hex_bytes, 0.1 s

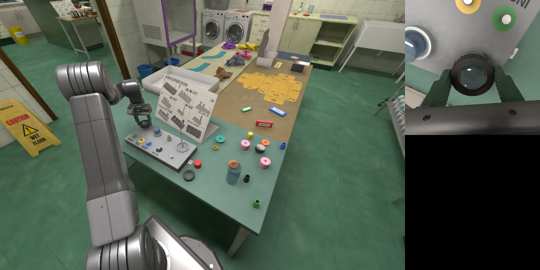R -333 611 703, 0 100 0, -100 0 3, 57. Base. Head -52 45. Camera 696, 0 71 70, 100 0 0

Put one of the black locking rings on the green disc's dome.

7FE80184D800800800928800800800800800
